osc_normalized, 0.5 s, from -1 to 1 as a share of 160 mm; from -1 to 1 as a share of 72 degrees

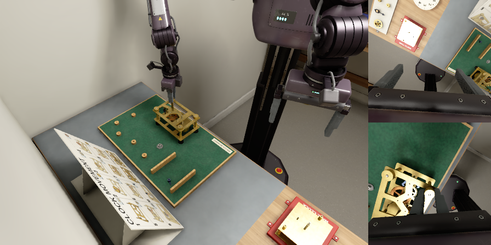R 252 -405 117, 0 0 -100, -99 -11 0, 20. L 540 62 407, 0 0 -100, 0 -100 0, 110. Base. Camera 999 -26 811, -64 -28 -71, -38 92 -2

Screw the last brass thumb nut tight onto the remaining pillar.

[-0.002, 0.001, 0.000, -0.004, 0.000, -0.392, 0.99, 0.000, 0.000, 0.000, 0.000, 0.000, 0.000, -1.00, 0.000, 0.000, 0.000]
